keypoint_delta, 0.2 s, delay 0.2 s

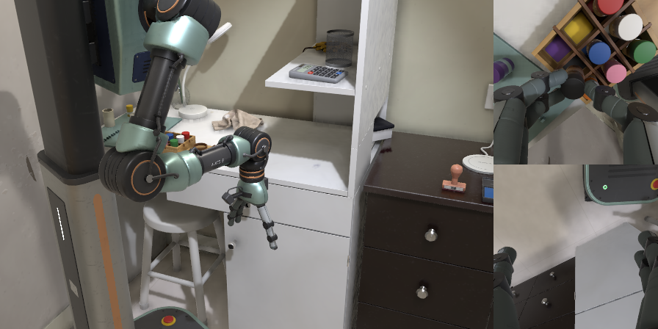R 1 699 1089, 0 100 0, -64 0 77, 126, tips 0 -75 146, 12 74 147, -12 74 147. L -313 618 1643, 1 100 1, 33 0 -94, 17, tips 0 17 145, 12 -17 147, -12 -19 147. Base. Camera 1462, -1 43 90, 100 2 0

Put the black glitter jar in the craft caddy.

R500500500500500500500500500 L501517500495500515505500487t500489496i500508497m500510497 B500500500
